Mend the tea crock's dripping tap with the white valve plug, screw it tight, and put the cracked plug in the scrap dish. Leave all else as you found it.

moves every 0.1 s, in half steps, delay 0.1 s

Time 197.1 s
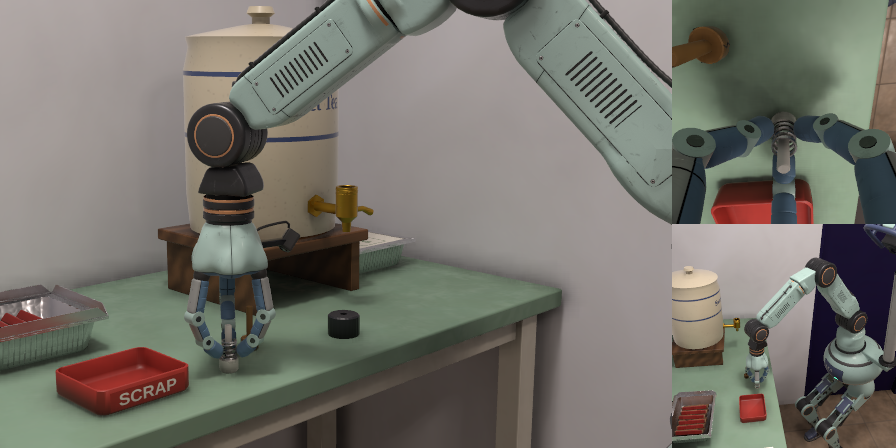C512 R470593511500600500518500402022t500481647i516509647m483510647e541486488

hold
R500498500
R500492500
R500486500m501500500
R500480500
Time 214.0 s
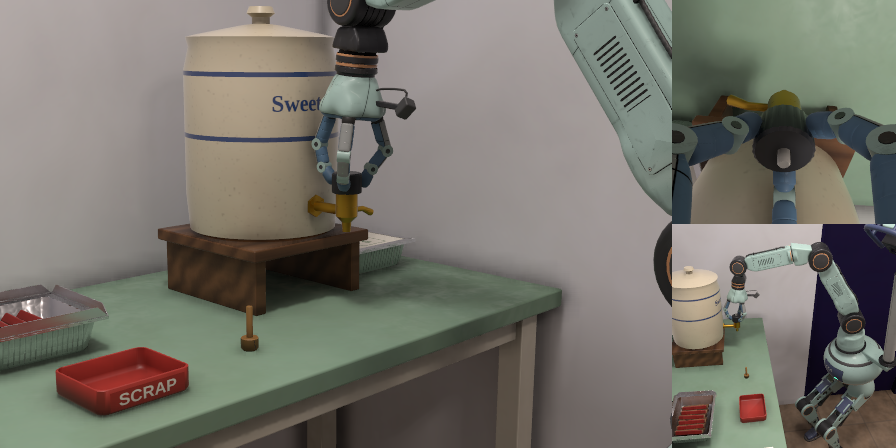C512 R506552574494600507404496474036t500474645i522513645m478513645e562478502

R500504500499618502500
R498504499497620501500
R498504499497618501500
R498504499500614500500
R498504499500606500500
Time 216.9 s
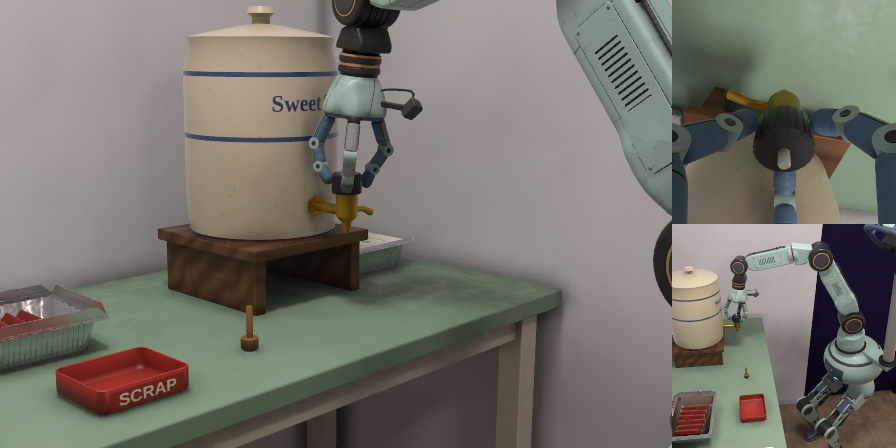C512 R506552574490599504418494443045t500470645i526515645m474516646e563477502

R499500502502382501500
R499498502500384500500t500499500i501501500
R500500500500396500500t500499500
R499500502500414500500t500504500i496498500m504497500
R500500500500450500500t500509500i492495500
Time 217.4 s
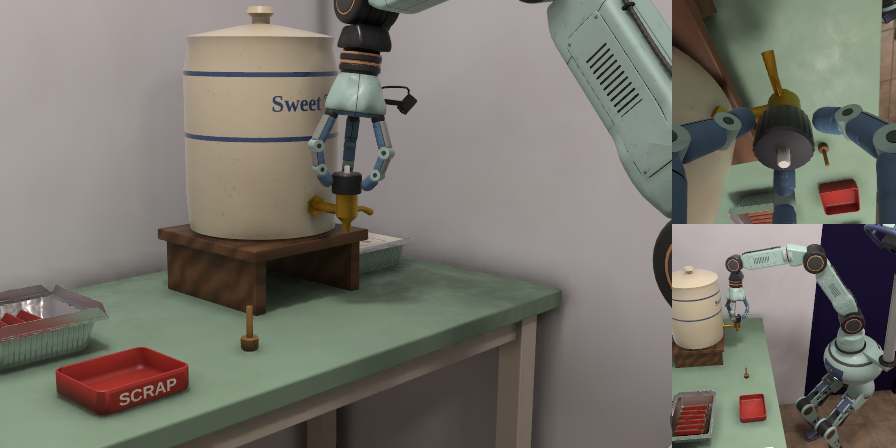C512 R506552574490599493509494401049t500468646i528516646m472517647e561481507

R500500500500484500500t500504500i495497500m504497500
Rt500504500i496498500m504497500
Rt500501500i499499500m502499500
R500500500500500500500t500510496i489493495m512494495
Rt500518492i479488489m521488489
Rt500517493i480488490
R500500500500506500500
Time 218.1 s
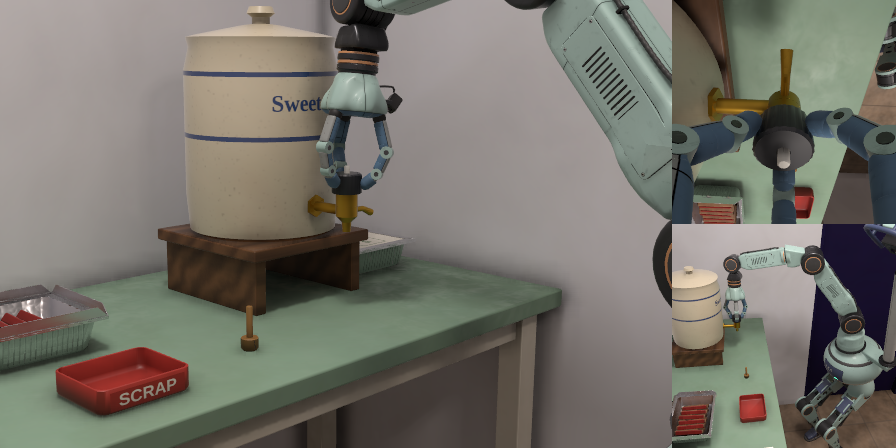C512 R506552574492599491531494405037t500474646i522513646m477513646e560482509

R501500498500534500500
R501500498500568500500m519489491
R501498498499594502500
R501500498499610502500t500517493i479488490m520488490
R501500498500614500500t500519492i477487488m522486488
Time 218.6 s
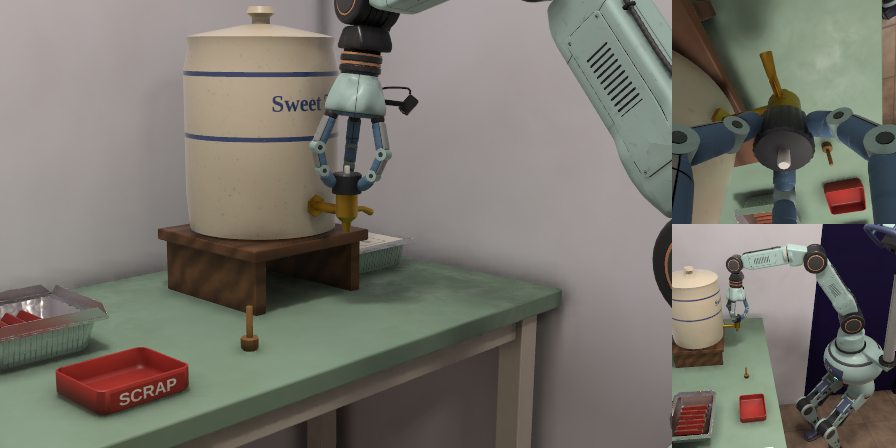C512 R506552574489599495487494401036t500474646i523513646m477514646e562480506

R499498497500618500500t500521491i474485486m525484486
R499498497499618502500t500522490i473484484m526484484
R499498497499618502500
R499500497499618502500
R498500499499616502500
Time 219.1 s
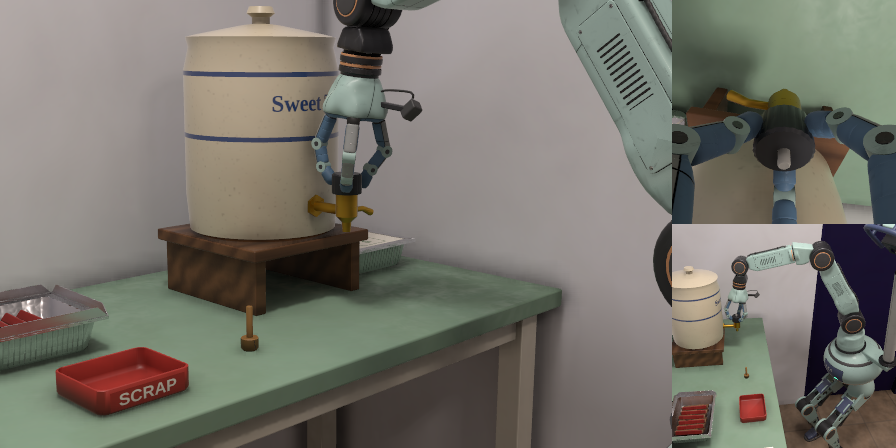C512 R506552574491599508406494465036t500475646i522512646m477513646e563476500

R498498499499616502500
R498500499499616502500
R498500499499616502500
R497500501499614502500
R497500501500604500500
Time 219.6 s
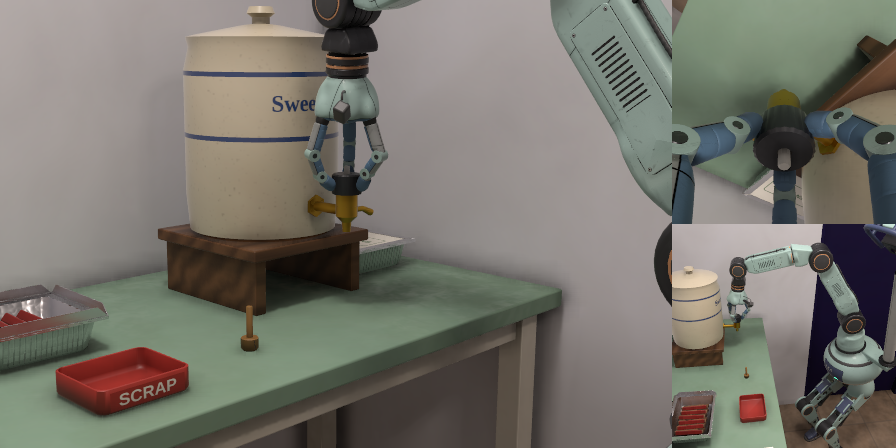C512 R506552574503599512425494566036t500475646i522513646m478514646e560478501

R499500502500584500500
R500500500500550500500
R500500500500520500500t500519492i476487487m523485487
Rt500515494i480489491m517487491
hold
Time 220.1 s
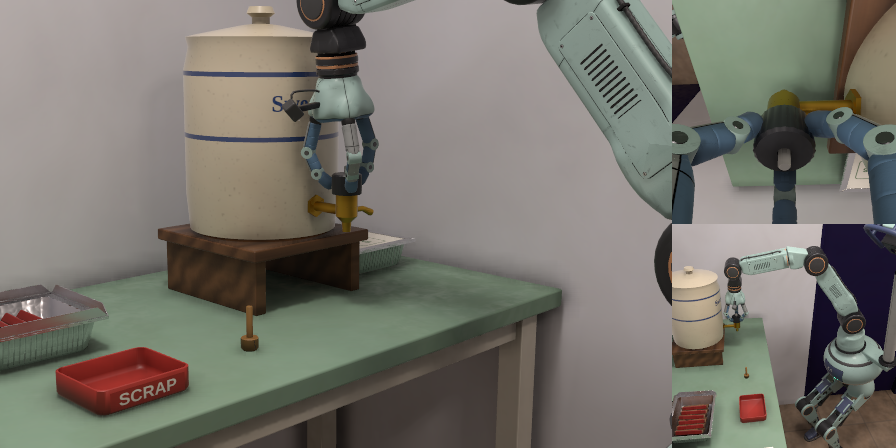C512 R506552574510599508478494597036t500475646i522513646m478514646e557481504

Rt500511496i485492494m514490494
Rt500504499i495497498m505497498
Rt500499500i501500500m500501500
Rt500497500i502501500m498502500
Rt500495500i504502500m496502500
R500500500
hold
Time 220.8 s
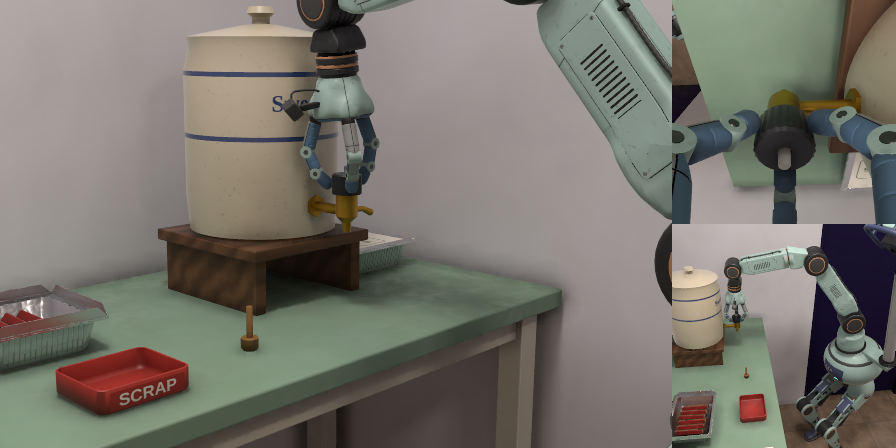C512 R506552574509599508478494597042t500471646i525514646m475515647e557481504

hold
R500500500500494500500t500499500i501501500m499500500
R500500500500464500500i501501500
R501500498500432500500t500499500m499500500
R503500499502408501500t500499500
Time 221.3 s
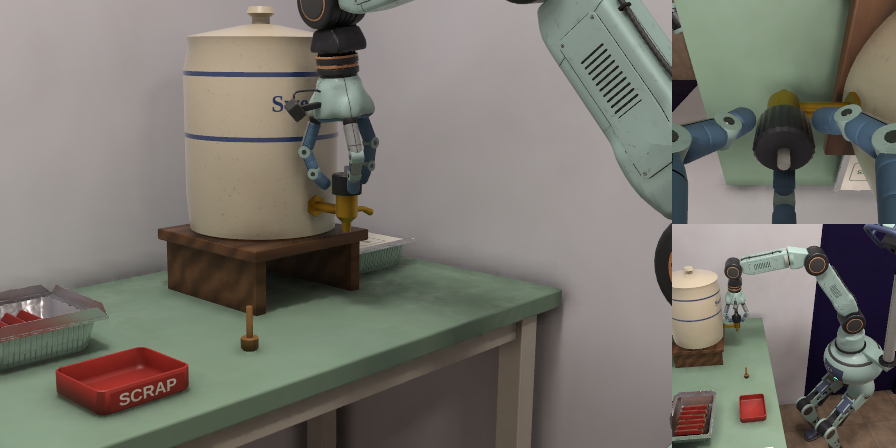C512 R505552574509599509467494594048t500468646i528516646m472516647e557481503

R503498499502390501500
R503498499500384500500
R502500501500384500500
R502500501501386498500
R502500501501384498500
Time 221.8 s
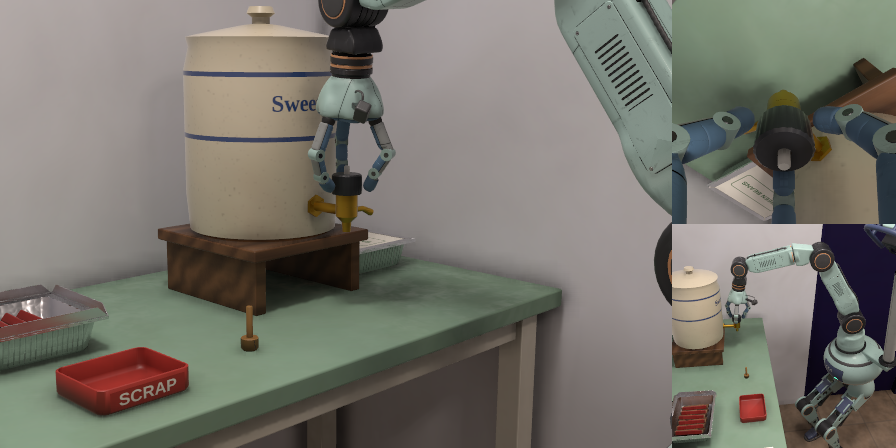C512 R506552574496599511403494525050t500467646i528516647m472516647e562477500

R503500504501382498500
R503500504502384501500
R501500503502384501500
R499500502501384498500
R499500502501384498500
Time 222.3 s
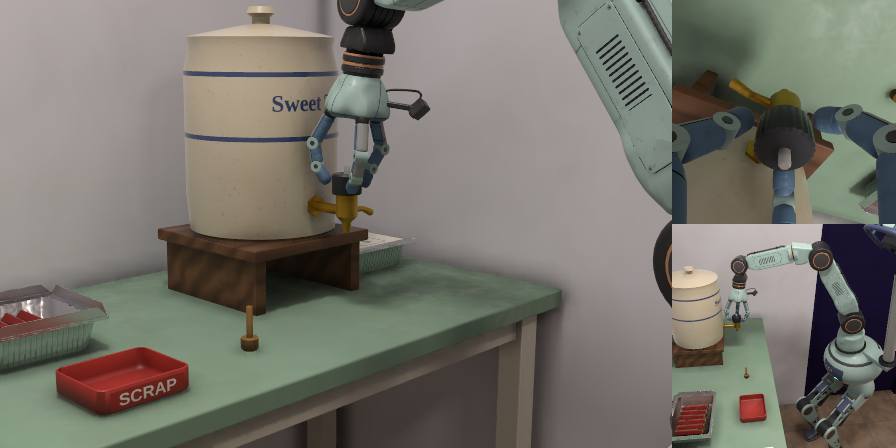C512 R506552574488599503433494426050t500467646i528516647m472516647e563477502

R499502502500384500500
R499500502500398500500
R499500502500414500500t500506500i496498500m504498500
R500502500500448500500t500510500
Rt500505500i496498500m504498500
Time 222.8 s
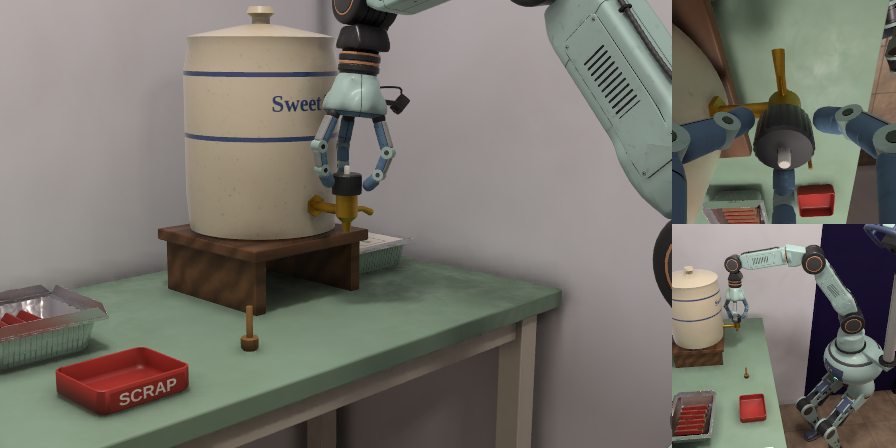C512 R506552574491599491523494403048t500468646i528516646m472516647e560482508

Rt500499500i496497500m504497500
Rt500499500i496497500m504497500
Rt500501500i500499500m501500500
Rt500511497i490495496m511495496
Rt500519492i479489489m521489489
R500500500500506500500t500524488i472484483m528484483
R501498498500534500500t500523489i473484484
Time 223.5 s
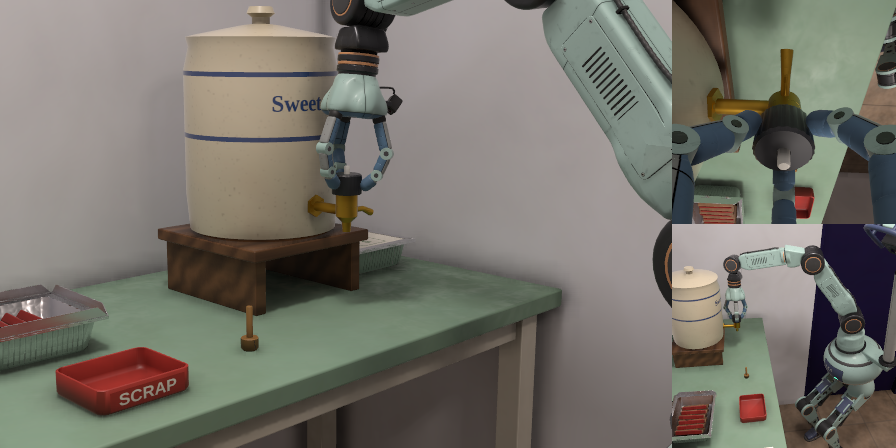C512 R506553574492599491531494405037t500474647i523513646m477513647e560482509

R501498498500568500500t500522490
R501498498500594500500
R502498496500610500500
R502498496499616502500
R502498496499616502500
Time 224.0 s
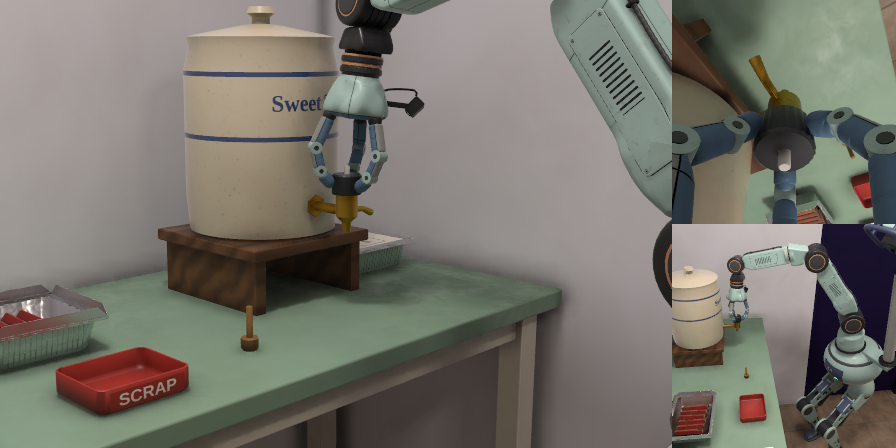C512 R506553574489599498466494406036t500475646i523513646m478514646e562479505

R499498497499618502500
R499498497499616502500
R499498497499616502500i473485484m525483484
R499498497497616501500
R496498498498618499500
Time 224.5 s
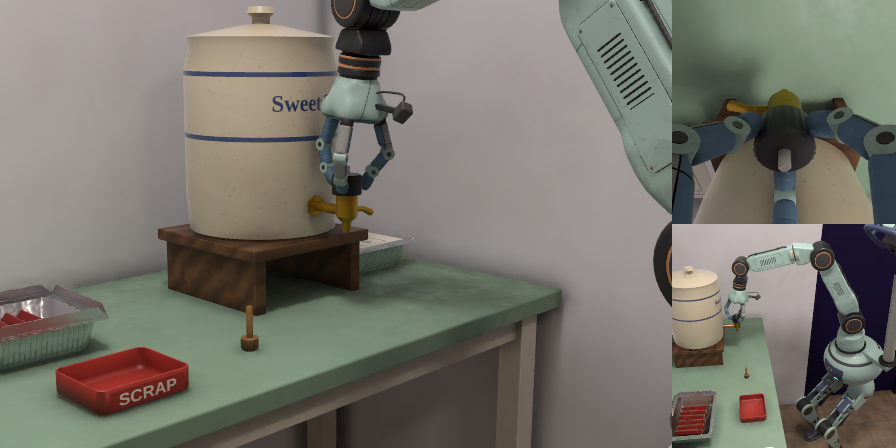C512 R506553574492599510401494485036t500475646i523513646m478514646e563476500

R498498499500616500500
R498498499499618502500
R498498499499616502500
R497498501500602500500
R498498499500584500500
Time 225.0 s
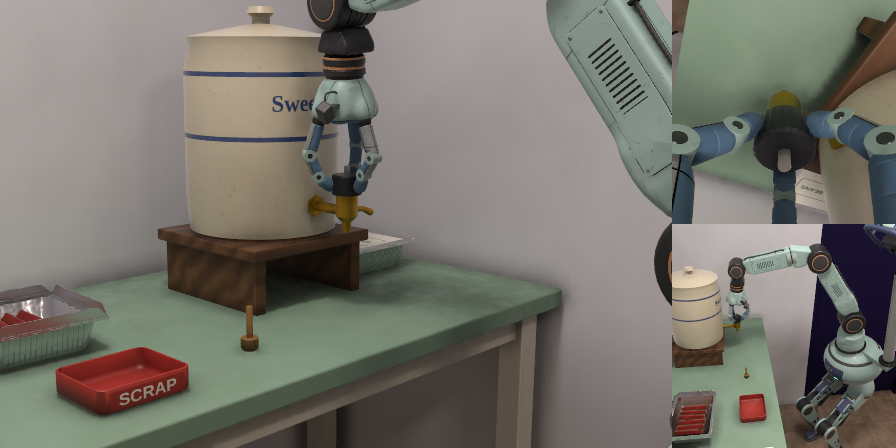C512 R506553574505599511441494580036t500475646i522513646m478513646e559479502

R500498500502550501500
R500498500502518501500
hold
hold
hold
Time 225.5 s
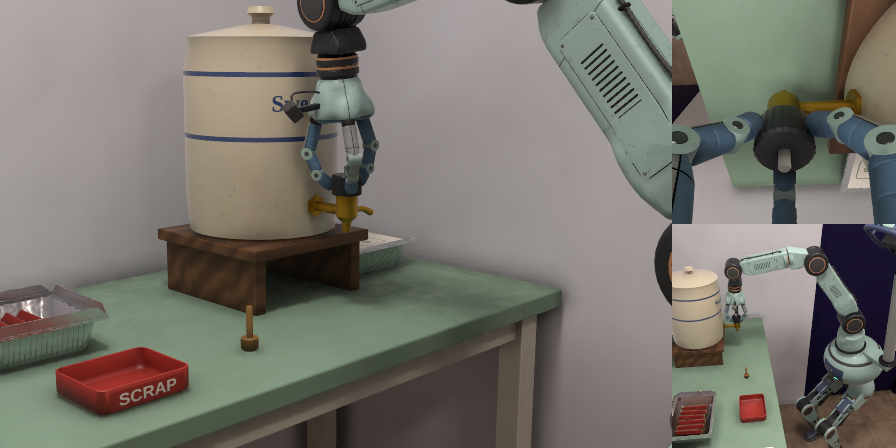C512 R506553574509599508477494597036t500475646i523513646m478513646e557481504

hold
hold
R500496500
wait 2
R501496498500500500500t500511496i485492494m514491494
Rt500501500i499500500m501500500
Rt500498500i502501500m498501500
Rt500496500i503502500m497502500
R500498500t500496499i503502499m497501499
Rt500497500
Rt500498500i502501500m498501500
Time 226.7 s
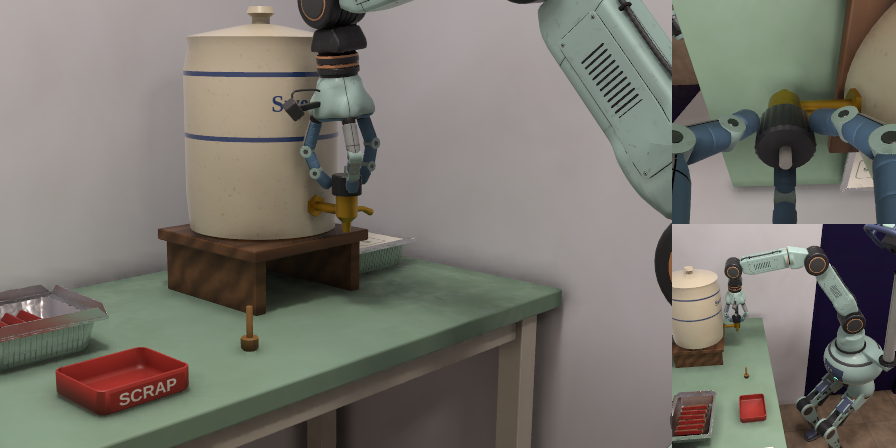C512 R506552574509599508477494597044t500470646i526515646m475515646e557481504

Rt500498500m498501500
R500500500500482500500m498501501
R500500500500450500500t500499500
R501500498500418500500
R503500499500398500500i501500500
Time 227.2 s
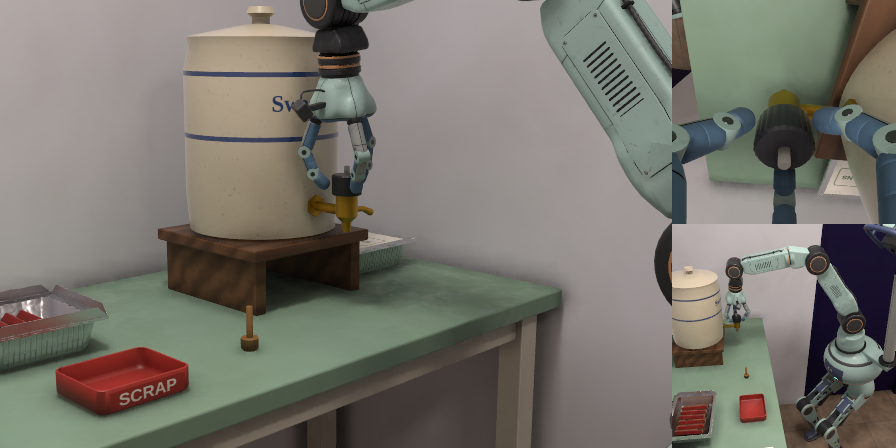C512 R506552574507599510454494589049t500468646i528516646m472517647e558480503

R503500499502388501500t500499501
R502498501502386501500
R502500501501386498500
R502500501501384498500
R502500501501386498500
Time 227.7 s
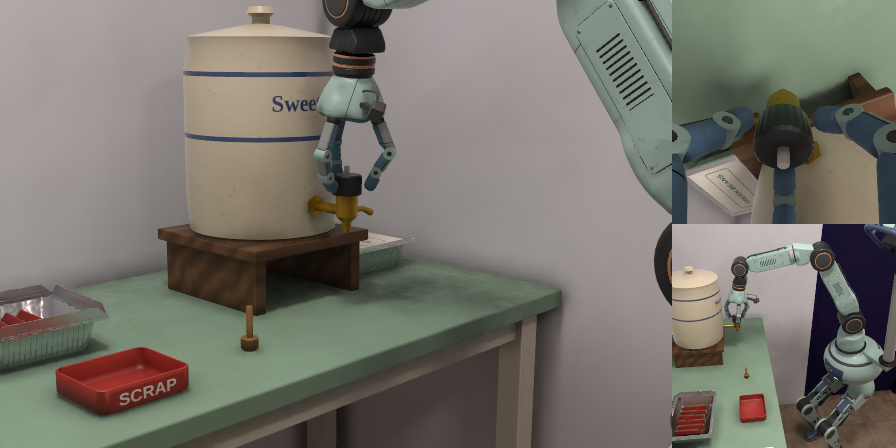C512 R506552574495599511400494505050t500467647i528516646m472517647e562477500

R502500501500384500500
R501500503500386500500
R501500503502386501500
R501500503502384501500
R501500503501384498500
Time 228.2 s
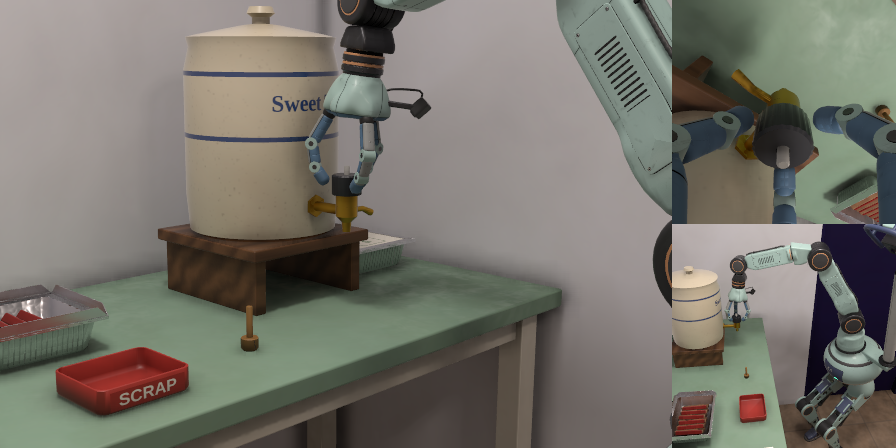C512 R506552574488599500448494415050t500467647i529516646m472517647e563477502

R499500502501394498500
R497502501500402500500
R499500502500432500500t500506500i491495501m505497500
R500500500500468500500
R500500500t500506500i496498500m505497500
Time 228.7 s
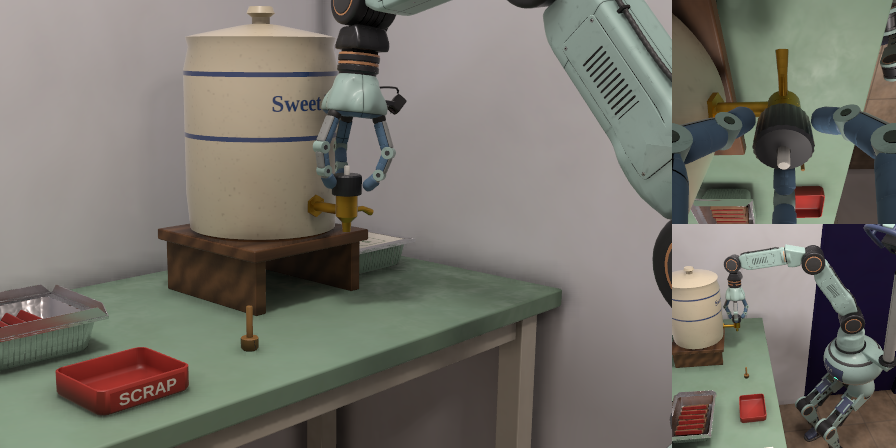C512 R506552574492599491526493404044t500470647i525514647m474516647e560482508

Rt500506500i499500499m505497500
R500500500500500500500t500505498i492496497m505497498
Rt500513495i481489492m515491493
Rt500516493i477486489m520488490
Ri479487489
R498500499500518500500i480488490
R500500500500550500500m519490491
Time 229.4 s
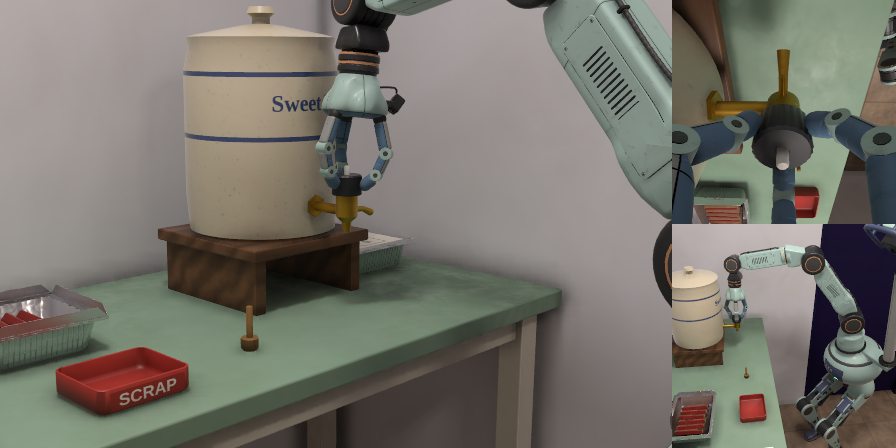C512 R506552574492599491527493404037t500473647i522513647m477513647e560482508

R501500498500580500500
R501500498500600500500
R501500498499610502500t500516493i478488489m520488490
R501500498499612502500t500518492i476486487m522487488
R499498497500612500500t500520491i473485485m525485486
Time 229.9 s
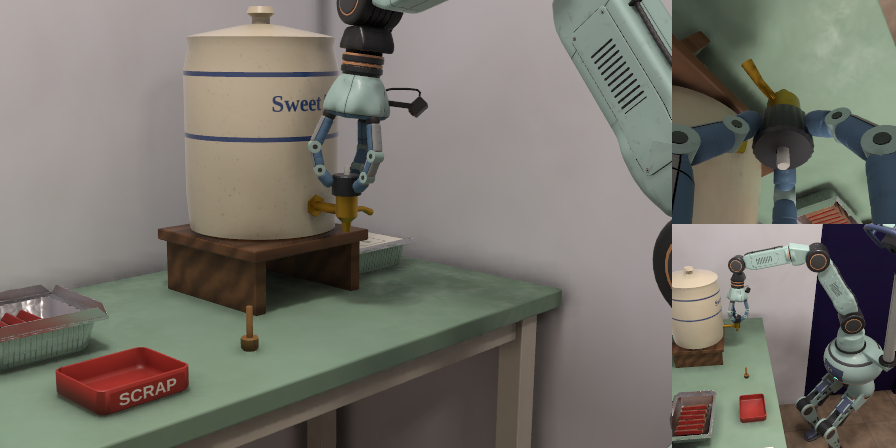C512 R506552574488599499454494411036t500474647i522512647m477514647e563478504

R499498497500614500500t500522490i472484483m526484484
R498500499499616502500m527484484
R498500499499614502500
R498498499499612502500
R498500499499612502500
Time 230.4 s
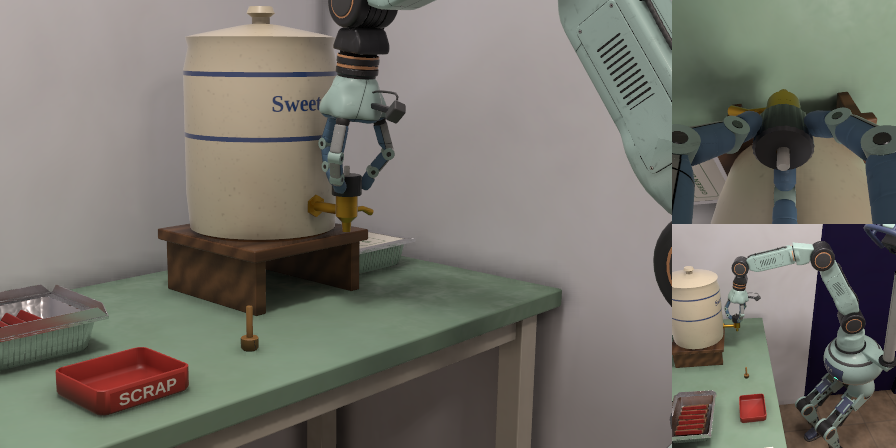C512 R506553574494599510400494496036t500474646i522512647m478514646e563476500

R498500499500614500500
R498500499498616499500
R500500500499606502500
R500500500499594502500i471484483
R500500500500566500500
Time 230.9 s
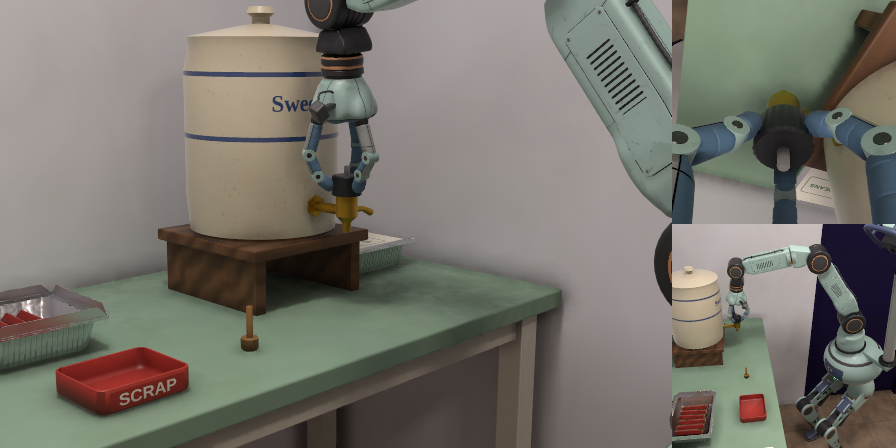C512 R506553574506599511446494584036t500474646i522512647m478514646e559479502

R500500500500532500500
hold
Rt500516493i478488489m520487489
hold
Rt500508497i488493495m511493495
Rt500501500i499500500m501500500
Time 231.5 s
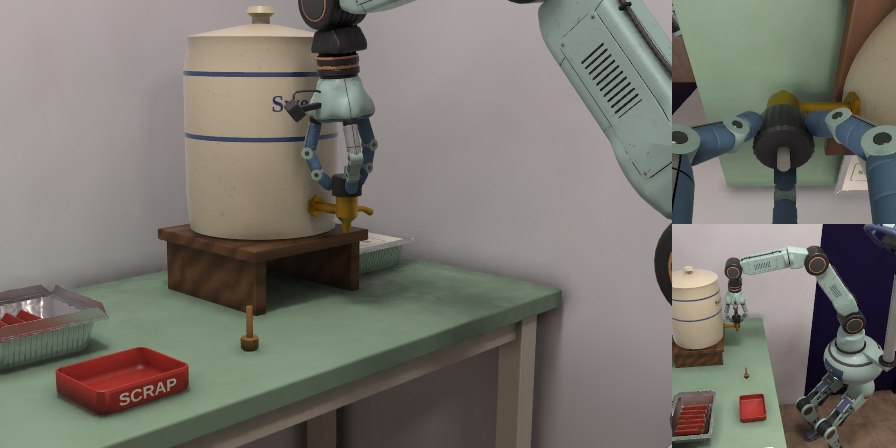C512 R505553574508599509474494596037t500474646i523513647m477514646e557481504

R501500498t500498500i501501500m498501500
Rt500496500i503502500m497502500
Rt500494500i506503500m495502500
R500500500i506503499m495501500
Ri503502499m497500500
hold
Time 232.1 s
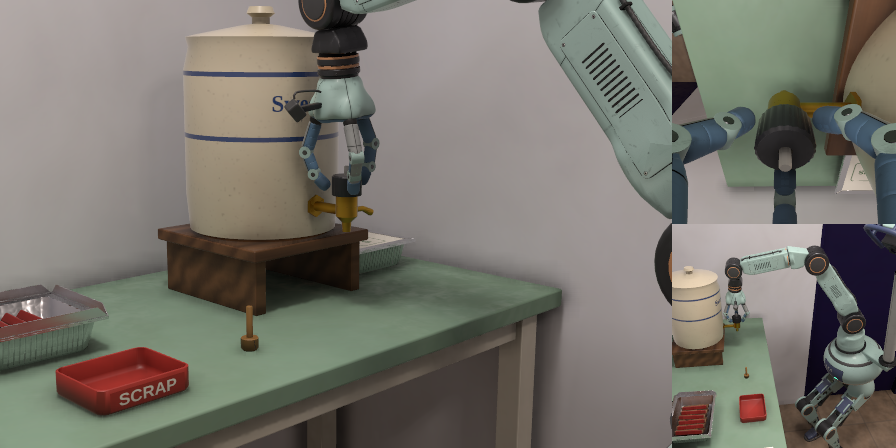C512 R506553574508599509474494596050t500467647i529516647m472517647e557481504

R500500500500482500500
R500500500500450500500
R503498499500418500500
R503498499501400498500
R503500499503388499500
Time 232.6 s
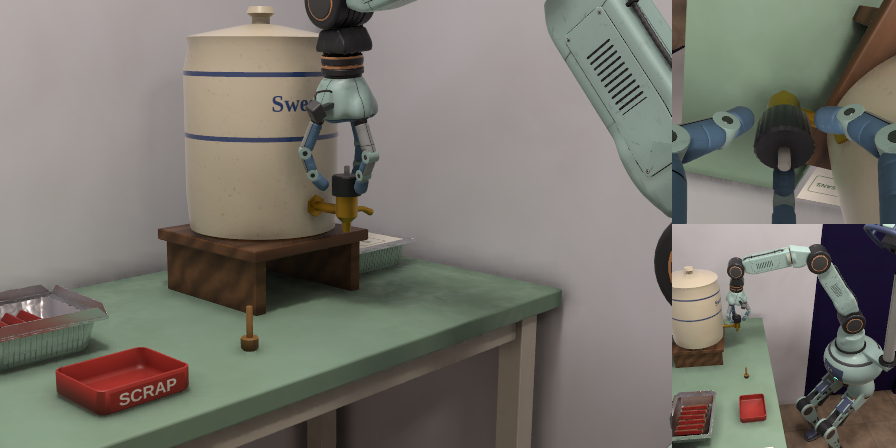C512 R506552574504599511435494576051t500467647i529517646m471517647e559479502

R502500501502386501500
R504500502500388500500
R502500501501388498500
R502500501501386498500
R501500503500386500500
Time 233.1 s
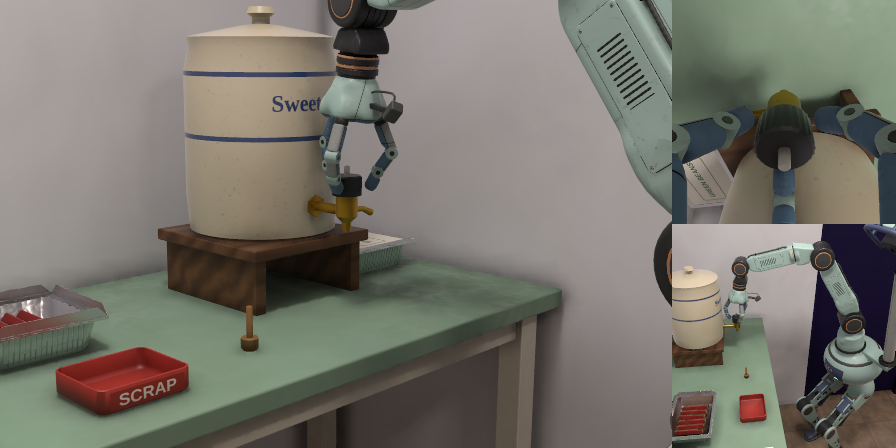C512 R506553574492599509402494481051t500467647i529517646m471517647e563476500

R501500503500384500500
R501500503502384501500
R499500502502386501500
R499500502501384498500
R499500502501394498500
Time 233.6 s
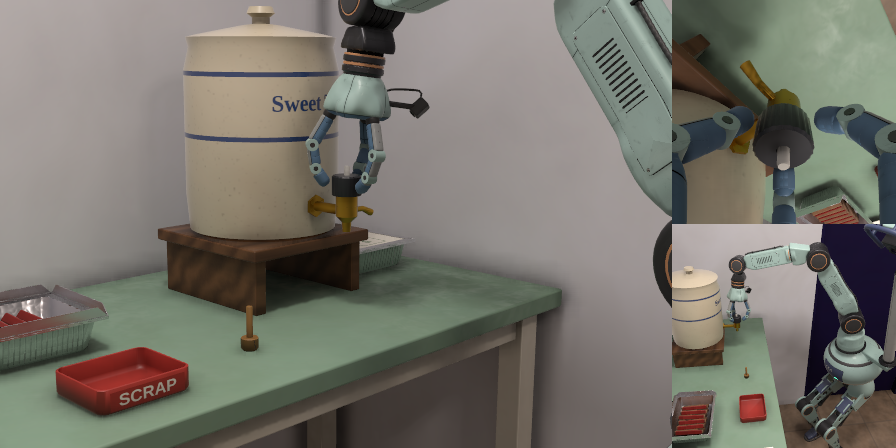C512 R506552574488599499460494409051t500467647i529517646m471517647e562478504

R499502502500404500500
R500500500500434500500t500505500i491495500m505497500
R500500500500468500500
Rt500505500i495497500
Rt500505500i501500500m505497500
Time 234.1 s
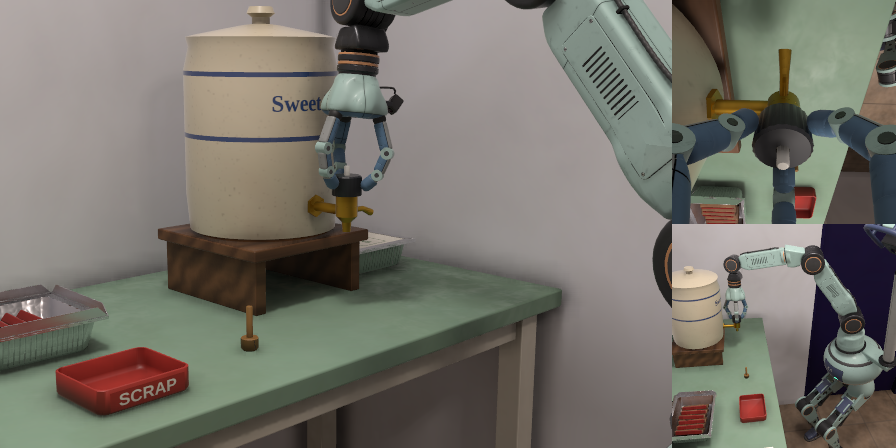C512 R506552574492599491530493405041t500471647i523514647m475514647e560482509

Rt500501500i499499500m501499500
Rt500509497i488493495m512494495
Rt500516493i479487490m520489490
Rt500516493i479487489m520488489
R500500500500518500500i480488490m520489490
R500500500500550500500
R501500498500578500500
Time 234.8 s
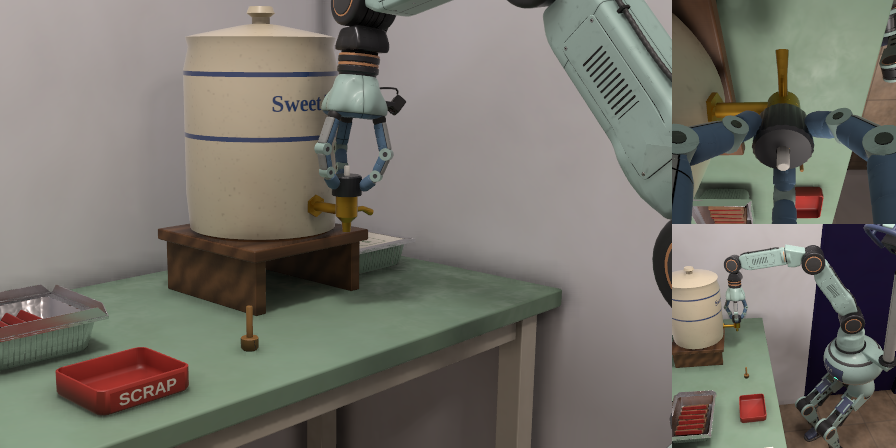C512 R506553574491599492520494402036t500473646i522513646m478514646e560482508

R501500498500596500500
R501500498499606502500t500516494i478488489m520488490
R501500498499610502500t500518492i476487487m523486488
R501500498500612500500t500520491i473485485m525485486
R499500497500610500500t500521490i472484483m527484484
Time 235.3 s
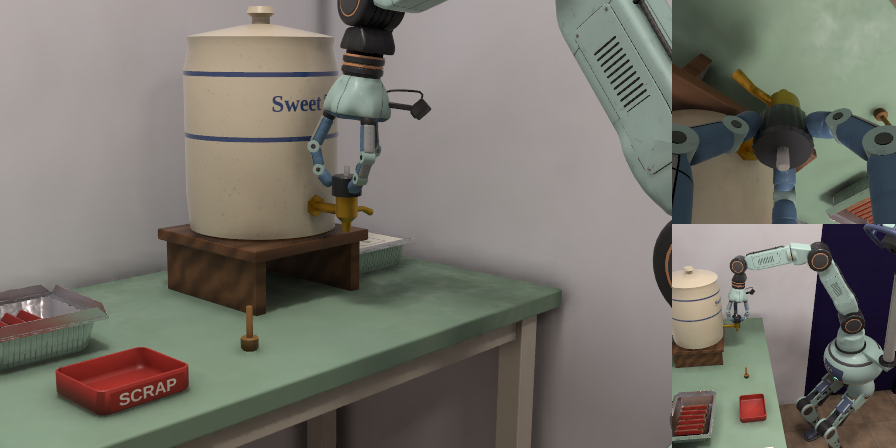C512 R506553574488599502433494426036t500474646i522513646m477513646e563478503

R499498497499610502500
R499498497499610502500
R498500499499612502500
R498498499500612500500
R498498499498610499500
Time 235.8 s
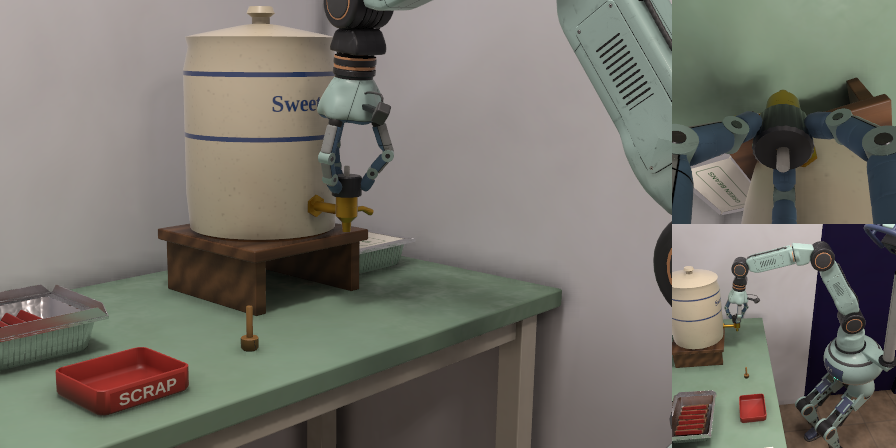C512 R506553574496599512402494518036t500474646i521513646m477514646e562477500

R498500499499612502500
R500500500499602502500
R500500500500590500500
R500500500500572500500
R499500497500554500500i471487484m525482485
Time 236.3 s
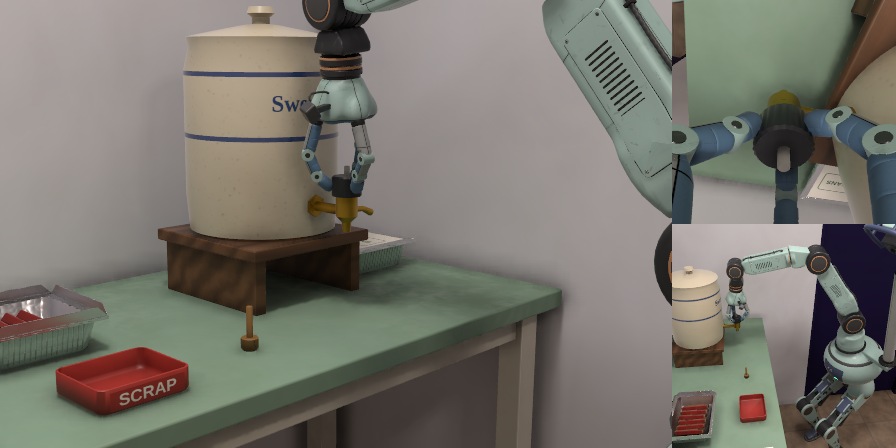C512 R506553574507599510455494589036t500474646i523511646m479515646e558480502

R499500497500536500500
Rm523480485
Ri469489484m522479485
hold
Ri468491484m521478485
Rt500511496i483494494m512489494
Rt500499500i500499500m501500500
Rt500498500i502501500m498501500
Rt500496500i503502500m497501500
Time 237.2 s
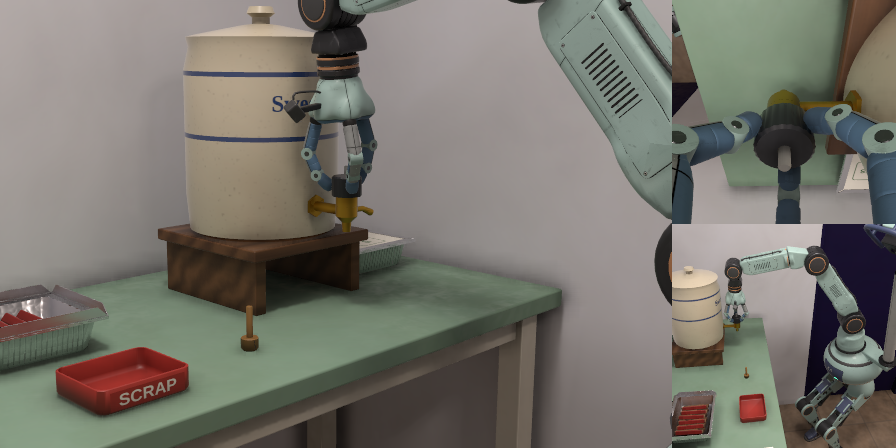C512 R506553574509599509475494597037t500474646i525511646m480517646e557481504

Rt500494500i505504500m494501500
R500500500i504505500m492500500
Rm494499500
Rt500499501i500503500
R500494500t500499501
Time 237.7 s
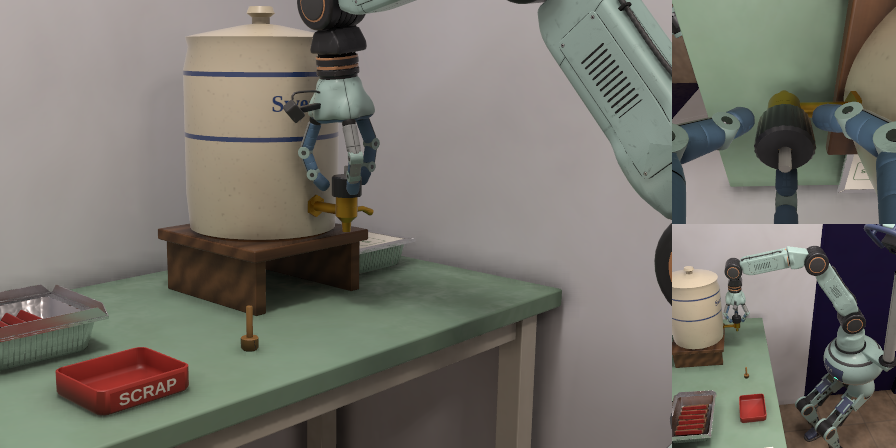C512 R506553574509599509475494597051t500467646i530516646m472518646e557481504

R500486500500498500500
R500470500500494500500
R500452500500490500500
R496448494499486502500t500513500i490494500m510494500
R487462482499484502500
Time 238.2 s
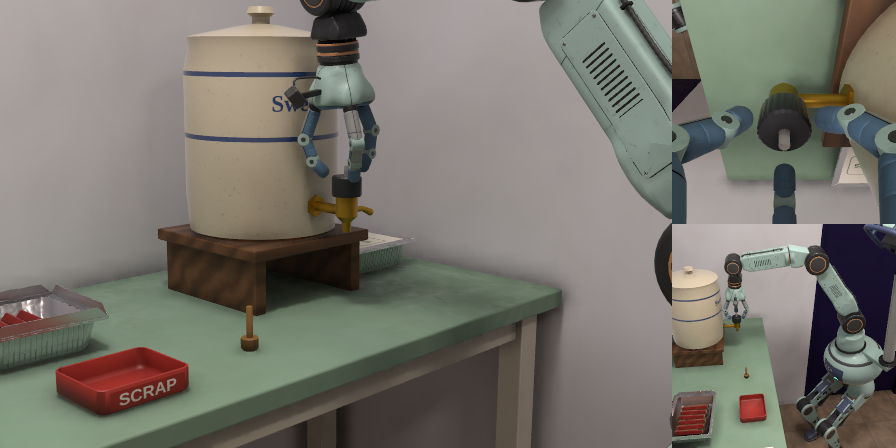C512 R506548574509599509472494596052t500466647i529517646m471517646e558480503

R472490462497482501500t500508500i490494500m510494500
R457526438496478503500t500506497i492495497m508495497
R443550421494474504500t500501500i498499500m502498500
R438560413494474504500t500508498i493496497m507496497
R435566410494474504500t500512496i487493494m512493494
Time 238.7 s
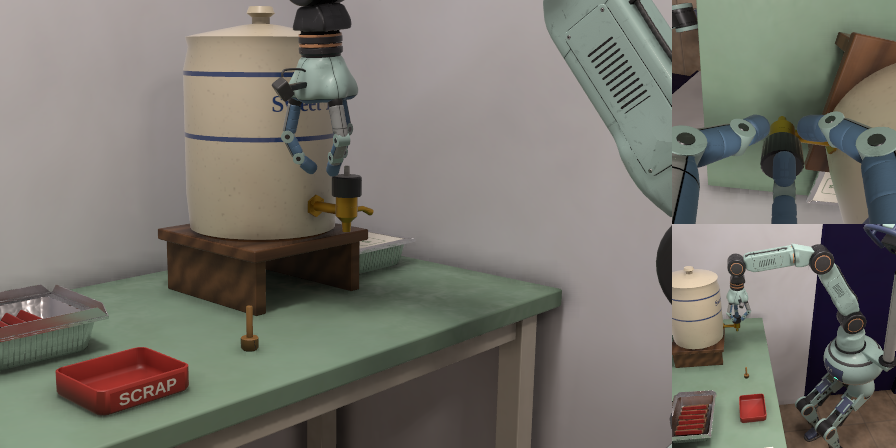C512 R496547561505600507454496589024t500480645i517510645m483510645e557478498

R435566410494474504500t500499501i501501501m499501501
R437566411492474503500t500494502i506503503
R441566417491474505500
R450566430494480504500
R465566454496486503500
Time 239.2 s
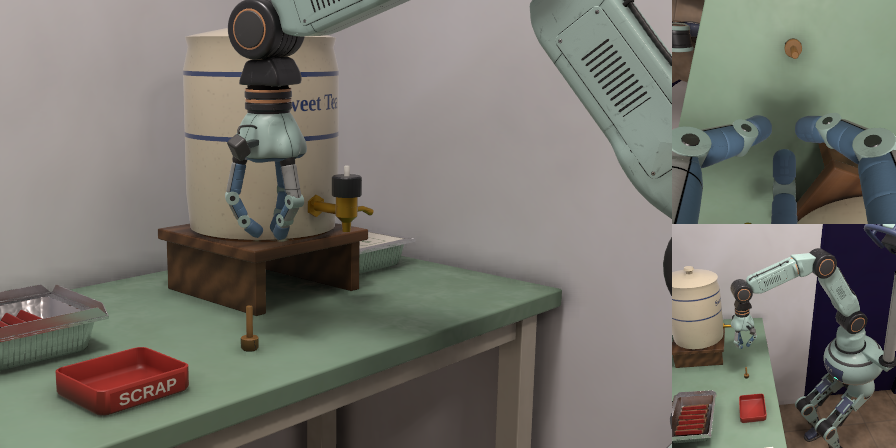C512 R479565538501600502434499575023t500480646i517510646m484510646e550481493

R481556475497492501500
R494542490m499500500
R501524498
R502510501499500502500
hold
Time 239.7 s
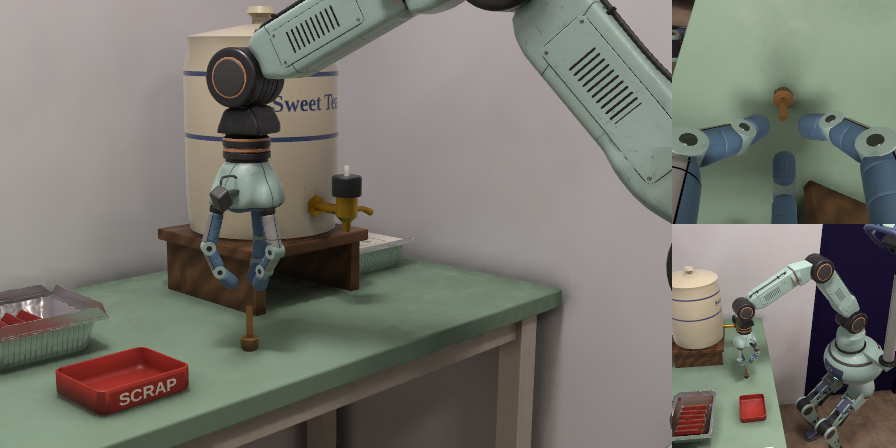C512 R474578531501600500429500570026t500479647i518510647m482510646e545484493

hold
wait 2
R499500502
R499502502
hold
hold
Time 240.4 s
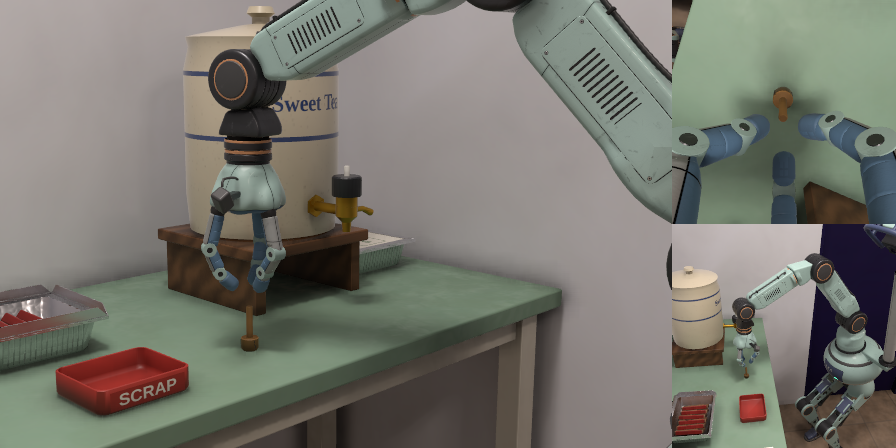C512 R474578531500600500429500570026t500479647i518510647m482510646e545484493

hold
R500510500t500502499i497499499m503499499
R501524498t500506498i492496497m507496497
R501538498t500502499i497498499m503499499
R501546498t500505498i494496497m506496497
